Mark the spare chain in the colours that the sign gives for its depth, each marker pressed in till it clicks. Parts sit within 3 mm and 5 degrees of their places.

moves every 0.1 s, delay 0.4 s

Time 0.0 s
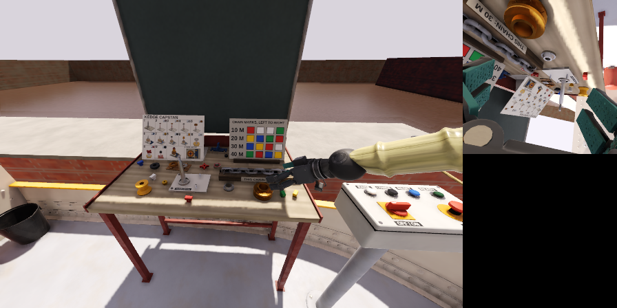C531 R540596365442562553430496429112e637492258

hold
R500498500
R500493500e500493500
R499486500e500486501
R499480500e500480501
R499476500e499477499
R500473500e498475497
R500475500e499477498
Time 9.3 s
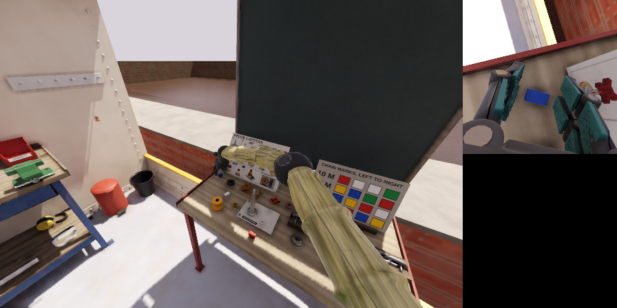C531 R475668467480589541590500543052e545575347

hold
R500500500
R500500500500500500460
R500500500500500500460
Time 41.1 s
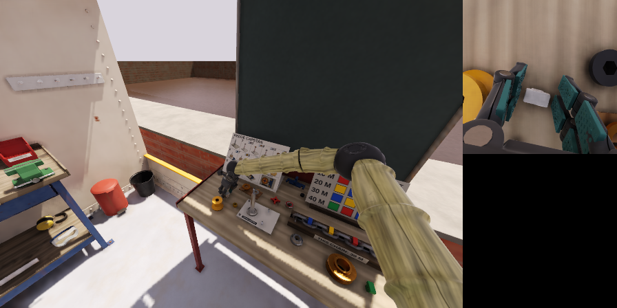C531 R487670420477594526575500567046e587563341

hold
hold
R500492500
R502480500499501500500
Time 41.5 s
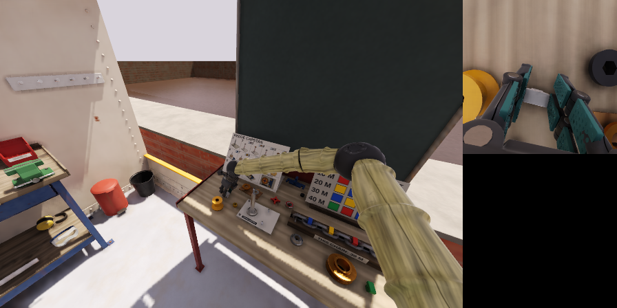C531 R487670420477594526575500567033e587563341

R508465500499503499500e509480494
R518455499499508499500e515472490
R530454498499513499500e521466485
R542461496498516499500
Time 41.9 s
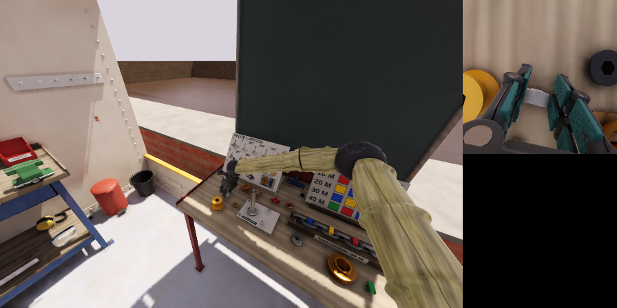C531 R487669420477594526575500567033e587562341

R551472494498520499500
R556482491498523500500e529473479
R557490487498524500500e531479478
R559496483498525499500e529481478
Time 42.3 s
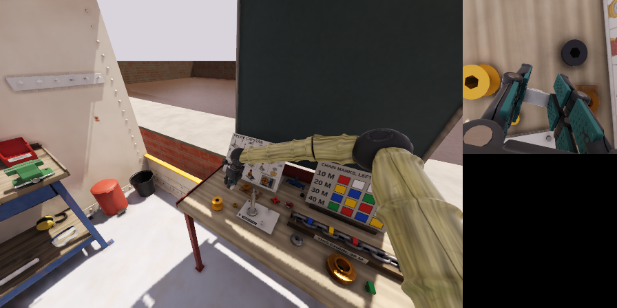C531 R497650420482594528583500555033e593551337

R558499480498525499500e527480477
R556502477498525499500e526482477
R555503474498526500500e525484477
R554504471499527500500e524485476
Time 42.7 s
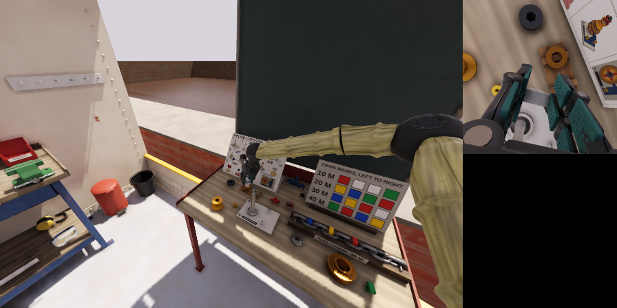C531 R520643415492595530597501525033e606539328

R552504468499527500500e524487475
R551505466498527500500e523489475
R550504465498528500500e523489475
R549504464499528499500e523491474
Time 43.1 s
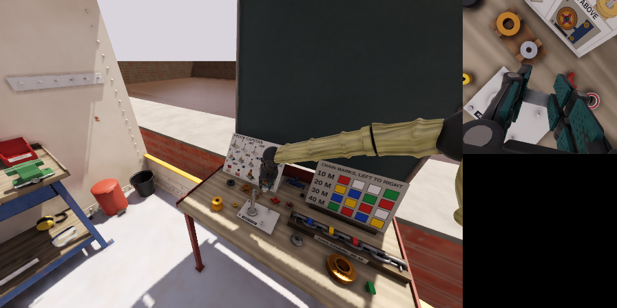C531 R541643407502596529600500492033e618531318

R548503462499528499500e523492473
R548503461499529500500e523493472
R547502461499529500500e523494471
R547502461499529499500e523496470
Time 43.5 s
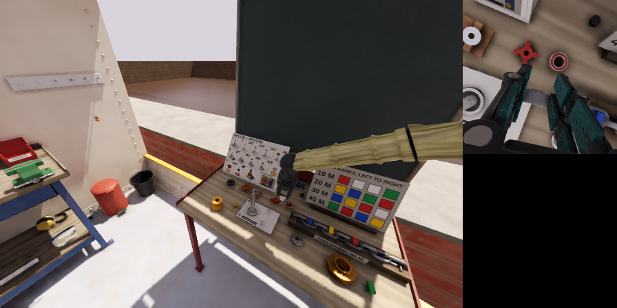C531 R566645391514596525586501449033e629526306

R547502461499530499500e523498469
R548502461500530499500e523498467
R548502461500531499500e521499467
R547501461499531499500e522501466
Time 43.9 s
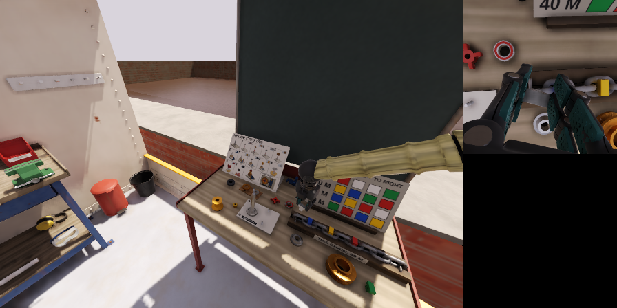C531 R586646374522596516558501418033e639523294

R548501462499531498500e521503465
R549502463499531498500e520505465
R549502464499531498500e520506464
R550502465499531498500e519507465
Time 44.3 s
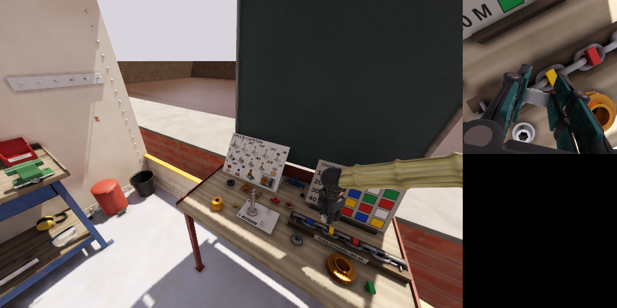C531 R604647360528596507522501403033e650522279

R549504466498527497500e518509466
R547506469498520497500e516511467
R541507475499513498500e513511471
R531508481499507498500e509509480
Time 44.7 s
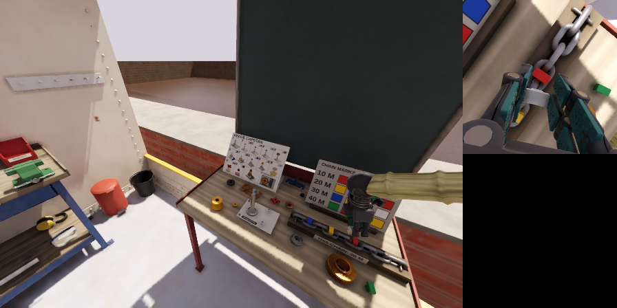C531 R627647343529595492472500404033e659524263

R520507489499503498500e505505490
R509505495e502503498
R502502499
hold
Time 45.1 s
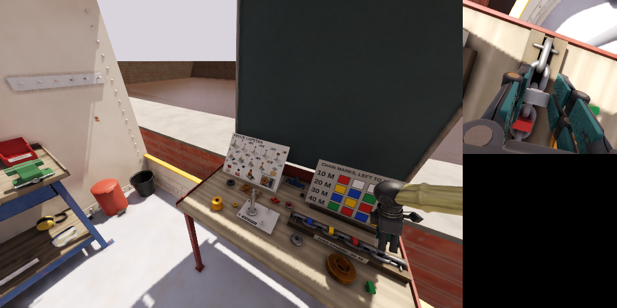C531 R646650331528594483447500415033e666529248

hold
R500500500
hold
R499502500
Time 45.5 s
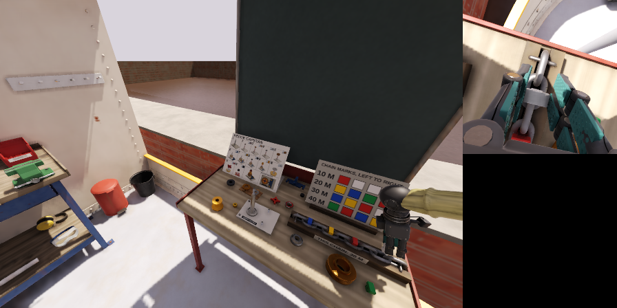C531 R650652329529594481446500416033e668531245

R498506501
R499511501
R499513501
R499513500
R499513500e501507506
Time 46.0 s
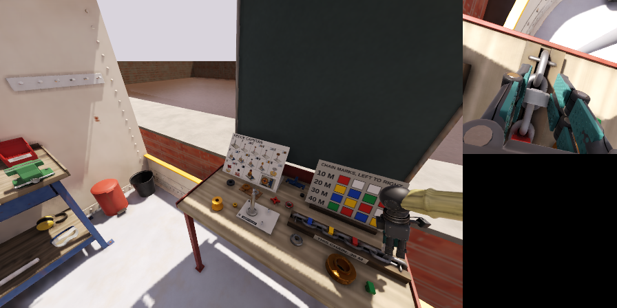C531 R650652329529594481446500416033e668531246

R499511500e501507505
R499509500e501505504
R500508500e500504504
R500509499e501505503
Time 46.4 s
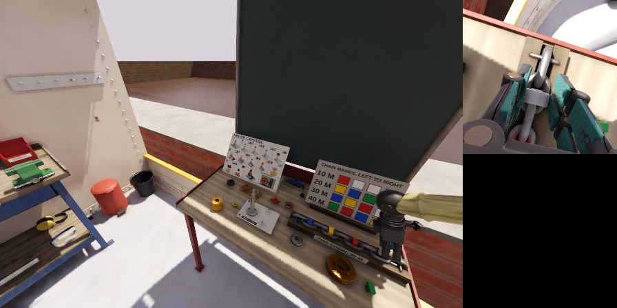C531 R649658329529594481446500416033e667532249

R500510499e501505503
R501513499e501506504
R501514499
R501515499
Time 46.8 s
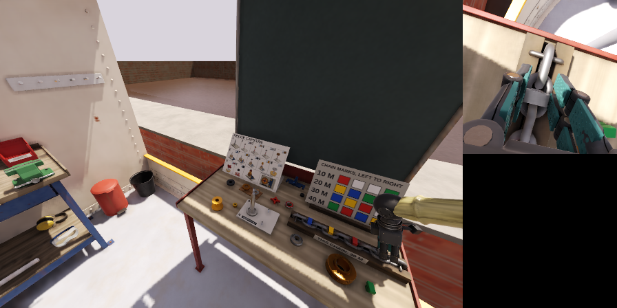C531 R650662329529594481446500416033e668534251

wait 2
R501508499
R501501500
R501500500
R500500500500501500519
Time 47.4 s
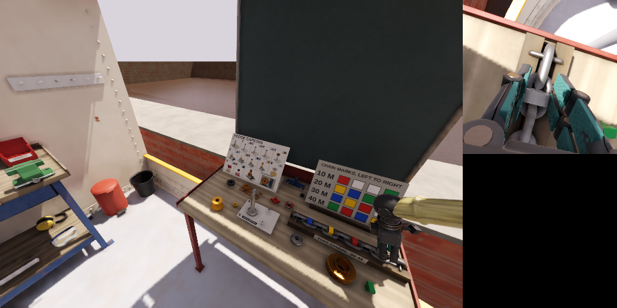C531 R650662330529594481446500416033e669535253

hold
R500500501500500500500
hold
R499497500500499500500
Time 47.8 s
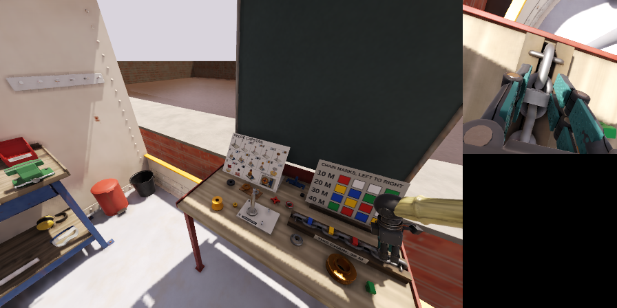C531 R650662329529594481446500416033e668534251

R498489500500497500500e501498493
R495479500500494500500e501494487
R487469500500490500500e498487486
R478464500500487500500e496483488
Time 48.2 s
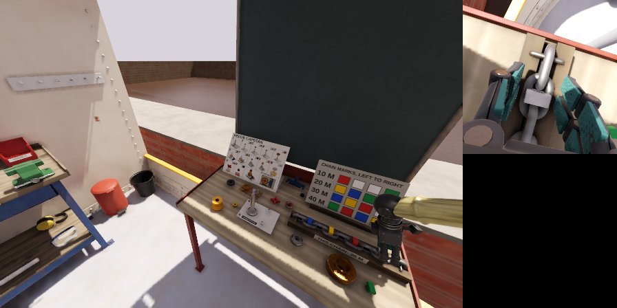C531 R650662329529594481446500416052e668534252

R469465501500485500500e494481492
R464469501500485500538e491481498
R461474501500485500500e490482503
R460478501500486500500e490484506
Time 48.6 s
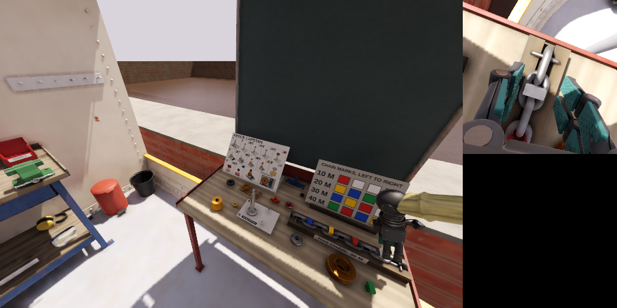C531 R647654329530594484453500412052e667531247

R462483501499488500500e490486510
R467487501499490500500e491488510
R475491501500492500500
R483494500500494501500
